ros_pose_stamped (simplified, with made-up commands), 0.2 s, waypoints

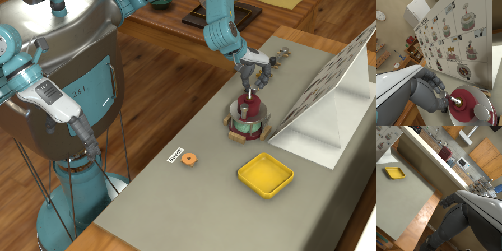R 433 -305 315, 0 0 -100, 100 0 0, 96, tips 15 -12 123, 21 106 124, 4 106 125. L 561 238 138, 0 0 -100, -43 -90 0, 21, tips 14 -28 124, 24 -65 125, 6 -64 126. Base. Camera 993 -702 944, -42 60 -68, 83 55 -3
right_pose: {position: {x: 0.4328, y: -0.3055, z: 0.3154}, orientation: {x: -0.707, y: -0.707, z: 0.000, w: 0.001}}
right_gripper: {position: 0.0960}
right_thumb: {thumb_x: 0.0150, thumb_y: -0.0120, thumb_z: 0.1231}
right_index: {index_x: 0.0212, index_y: 0.1056, index_z: 0.1243}
right_middle: {middle_x: 0.0040, middle_y: 0.1063, middle_z: 0.1253}
left_pose: {position: {x: 0.5608, y: 0.2375, z: 0.1384}, orientation: {x: -0.975, y: 0.222, z: -0.001, w: 0.002}}
left_gripper: {position: 0.0211}
left_thumb: {thumb_x: 0.0136, thumb_y: -0.0283, thumb_z: 0.1242}
left_index: {index_x: 0.0237, index_y: -0.0645, index_z: 0.1247}
left_middle: {middle_x: 0.0064, middle_y: -0.0642, middle_z: 0.1256}
base: {forward: 0.0000, left: 0.0000, turn_left: 0.000}

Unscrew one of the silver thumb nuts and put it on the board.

right_pose: {position: {x: 0.4328, y: -0.3053, z: 0.3156}, orientation: {x: -0.707, y: -0.707, z: 0.000, w: 0.000}}
left_pose: {position: {x: 0.5593, y: 0.2375, z: 0.1384}, orientation: {x: -0.904, y: 0.428, z: 0.001, w: -0.002}}
left_gripper: {position: 0.0215}
left_thumb: {thumb_x: 0.0138, thumb_y: -0.0282, thumb_z: 0.1243}
left_index: {index_x: 0.0237, index_y: -0.0645, index_z: 0.1257}
left_middle: {middle_x: 0.0064, middle_y: -0.0662, middle_z: 0.1256}
base: {forward: -0.0001, left: 0.0001, turn_left: 0.000}
